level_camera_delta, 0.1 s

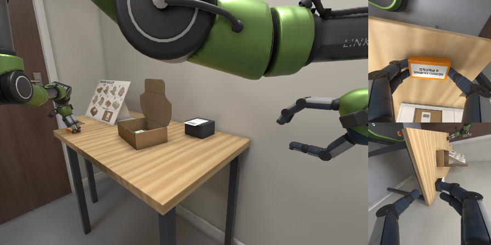R 225 122 351, -54 47 70, -29 -88 37, 39, tips 0 -29 145, 12 28 147, -12 27 146. L -629 307 955, 14 98 17, -81 1 59, 69, tips 0 42 145, 12 -45 146, -12 -44 146. Base. Camera 325, 0 28 96, 100 0 0

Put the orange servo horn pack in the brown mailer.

R500500501500500500501i500500500m500500500 L499475500501500501485t500480497i500519499m500522497 B500500500
